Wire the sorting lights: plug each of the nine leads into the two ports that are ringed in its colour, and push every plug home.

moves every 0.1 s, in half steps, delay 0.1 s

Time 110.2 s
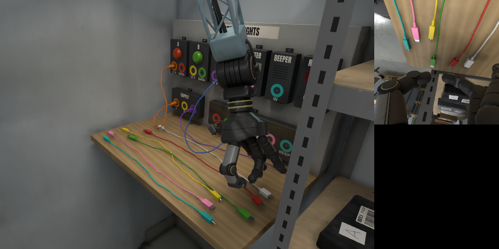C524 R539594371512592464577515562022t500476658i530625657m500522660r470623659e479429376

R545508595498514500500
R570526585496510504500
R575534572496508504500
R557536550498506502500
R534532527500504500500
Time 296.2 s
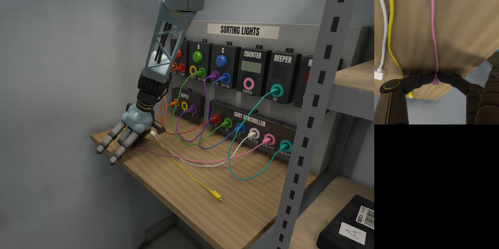C524 R451613448465593515449495414010t500481657i530625657m500514660r470626656e497466360

R499426494500520498500
R495414487498530498500
R498416484498536498500
R502428482498536498500
R512438479498536498500
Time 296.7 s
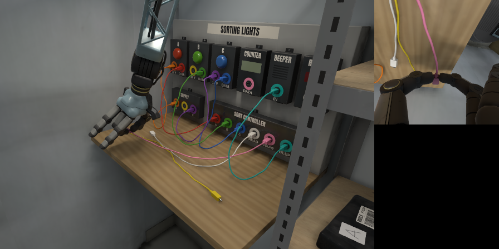C524 R451597446471593521433496426009t500482657i530625657m500514660r470626656e492445358

R518442480498536500500
R530448479498536500500
R542450480498536498500
R556452481498536498500
R564450484498536498500
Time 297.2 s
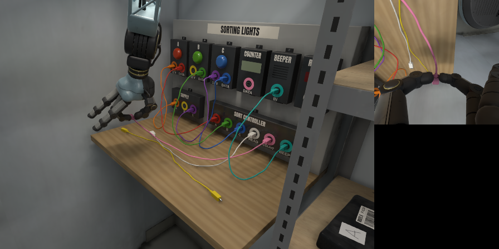C524 R457582441481594528413496452009t500482657i530625657m500514660r470626656e482423356

R578454483498538500500
R586454486498538500500
R590454487498536498500
R594454489498536498500
R596456487500536498500
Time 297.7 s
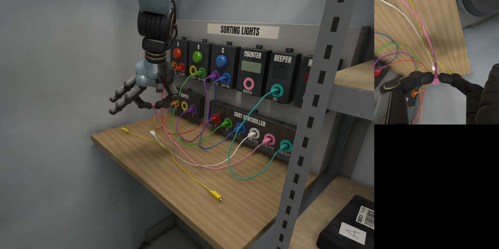C524 R477570437491595531402497483009t500482657i530625657m500514660r470626656e477411348

R598460487500538498500
R598462487500538498500
R593462491498536498500
R588466488498536498500
R586468488500538498500
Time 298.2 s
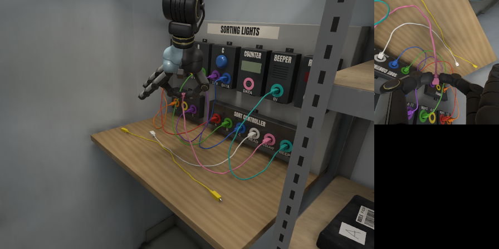C524 R501560434503595532401498515009t500482657i530625657m500514660r470626656e474406342

R578472487500538498500
R569476489500536498500
R565482494502536496500
R562486500502538496500
R564490508502538496500
